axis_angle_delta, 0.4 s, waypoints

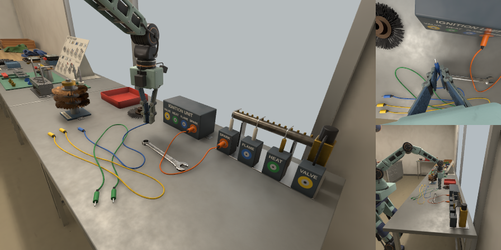R 577 261 77, 0 -1 -100, 39 -92 1, 10. Base. Camera 182 -295 390, 66 60 -45, 69 -72 5

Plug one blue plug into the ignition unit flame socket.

position: 5.7 -6.4 -1.5; rotation: 0.01 -0.01 -1.00 21.9; gripper: 0.0
base: 0.0 0.0 0.0
